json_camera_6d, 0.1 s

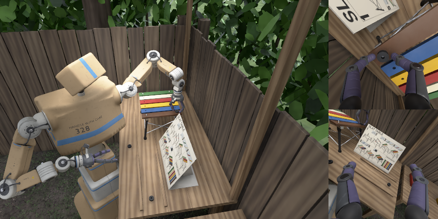R -288 250 1098, 88 -8 48, 48 16 -86, 126, tips 0 -74 146, 0 74 147. L 94 5 1519, -1 80 60, -92 -24 32, 36, tips 0 26 146, 0 -26 147. Base. Camera 1151, 1 -80 -60
{"right": {"position": [-0.288, 0.250, 1.098], "rotation": [0.013, -0.984, -0.180, 0.484, 0.164, -0.860], "gripper": 0.126, "thumb": [0.000, -0.074, 0.146], "index": [0.000, 0.074, 0.147]}, "left": {"position": [0.094, 0.005, 1.519], "rotation": [-0.400, 0.543, -0.738, -0.916, -0.245, 0.316], "gripper": 0.036, "thumb": [0.000, 0.026, 0.146], "index": [0.000, -0.026, 0.147]}, "base": [0.000, 0.000, 0.000]}

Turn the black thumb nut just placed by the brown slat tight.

{"right": {"position": [-0.288, 0.249, 1.098], "rotation": [0.012, -0.984, -0.179, 0.483, 0.163, -0.860], "gripper": 0.126, "thumb": [0.000, -0.074, 0.146], "index": [0.000, 0.074, 0.147]}, "left": {"position": [0.095, 0.006, 1.520], "rotation": [0.112, 0.593, -0.797, -0.994, 0.059, -0.095], "gripper": 0.036, "thumb": [0.000, 0.026, 0.146], "index": [0.000, -0.026, 0.147]}, "base": [0.000, 0.000, 0.000]}
